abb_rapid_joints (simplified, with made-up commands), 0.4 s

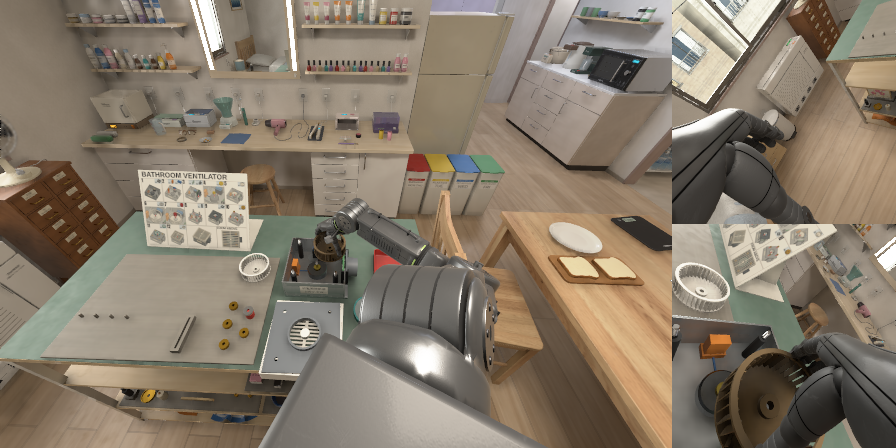R joints -26 45 31 99 44 -57 10, 374 -563 164, 0 0 -100, 92 -40 0, 81, tips 13 -17 100, 18 94 102, 3 94 103, -11 91 102, -24 87 86. L joints -57 73 75 129 79 -75 23, 385 414 421, 0 0 -100, -100 0 0, 81, tips 13 10 103, 18 -89 104, 3 -90 105, -11 -90 102, -24 -88 86. Torso joints 880. Base. Head -62 42. Camera 92 -75 757, 34 -66 -67, -89 -46 0
T_ROB_R: MoveAbsJ [-25.7,44.9,31.5,98.7,44.0,-56.8,10.3], v10, fine, tool0;
T_ROB_R: g_MoveTo 80.6;
T_ROB_R: Set_thumb [13.5,-17.1,100.0];
T_ROB_R: Set_index [17.7,93.5,101.7];
T_ROB_R: Set_middle [3.3,93.6,103.2];
T_ROB_R: Set_ring [-10.6,90.9,101.9];
T_ROB_R: Set_little [-23.7,86.8,86.4];
T_ROB_L: MoveAbsJ [-56.5,73.3,75.1,128.7,79.2,-75.2,23.3], v10, fine, tool0;
T_ROB_L: g_MoveTo 80.6;
T_ROB_L: Set_thumb [12.6,10.4,103.3];
T_ROB_L: Set_index [17.7,-89.0,104.2];
T_ROB_L: Set_middle [3.3,-89.5,105.2];
T_ROB_L: Set_ring [-10.6,-90.1,102.1];
T_ROB_L: Set_little [-23.7,-87.9,85.7];
Set_torso [879.8];
Set_base [0.0,0.0,0.0];
Set_head [-62.4,42.0];

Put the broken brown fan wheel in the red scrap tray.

T_ROB_R: MoveAbsJ [-25.6,45.0,31.4,98.6,44.0,-56.8,10.3], v400, fine, tool0;
T_ROB_R: Set_thumb [10.7,-8.8,102.2];
T_ROB_R: Set_index [16.5,83.2,104.9];
T_ROB_R: Set_middle [3.3,87.0,104.5];
T_ROB_R: Set_ring [-9.6,83.6,103.7];
T_ROB_R: Set_little [-23.7,88.0,86.0];
T_ROB_L: MoveAbsJ [-56.5,73.5,75.0,128.7,79.2,-75.1,23.4], v300, fine, tool0;
Set_base [-12.4,20.2,-10.8];
Set_head [-62.3,41.9];
